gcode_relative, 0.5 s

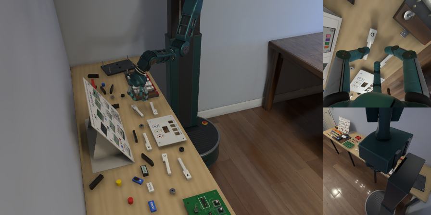R 295 -428 87, -2 -1 -100, -5 100 -1, 42, tips 0 -29 152, 26 15 152, -26 15 152. Base. Camera 1615 -692 954, -78 23 -58, 31 95 -3

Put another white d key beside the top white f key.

G91 G1 X35.8 Y-5.6 Z-30.4 A0.5 B-0.2 C8.9 S42.9
